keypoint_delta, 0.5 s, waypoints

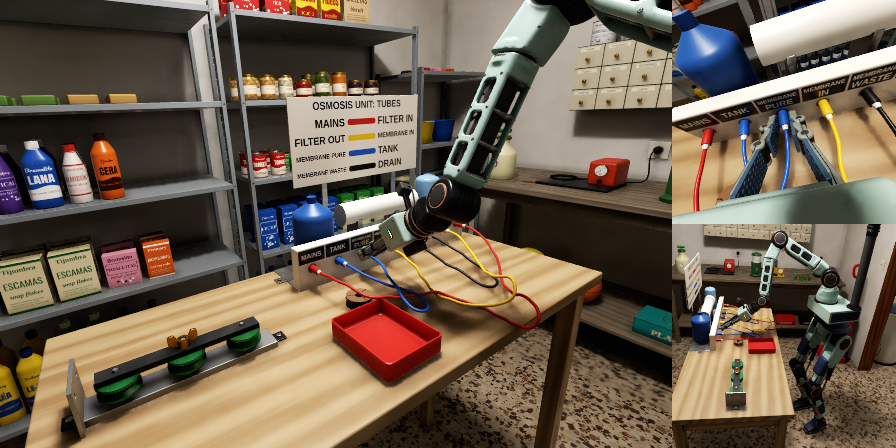R 66 319 768, -45 59 67, 83 0 56, 19. Camera 379, -1 30 95, 100 4 0

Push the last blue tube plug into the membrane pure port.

R512471481472499482528499520
